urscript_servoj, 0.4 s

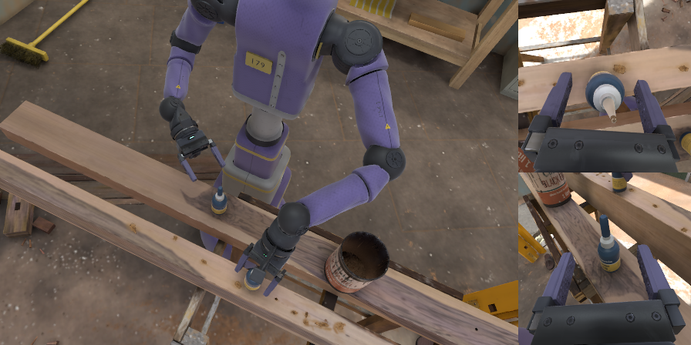R joints -15 29 -14 116 -89 36 -73, 292 -46 989, 52 83 -21, 85 -53 0, 68. L joints 59 43 -71 85 -131 54 32, 476 165 975, 53 -13 -84, -25 -97 0, 68. Torso joints 479. Camera 693 169 1760, -50 -11 -86, -41 91 12
servoj([-0.2703, 0.5012, -0.2358, 2.0259, -1.5543, 0.6362, -1.2682]) # right
rq_move(0) # right
servoj([1.0228, 0.7532, -1.2397, 1.4866, -2.2783, 0.9351, 0.5516]) # left
rq_move(0) # left
set_torso([0.479])

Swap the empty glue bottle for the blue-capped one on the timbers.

servoj([-0.2698, 0.5008, -0.2357, 2.0249, -1.5530, 0.6368, -1.2693]) # right
rq_move(131) # left
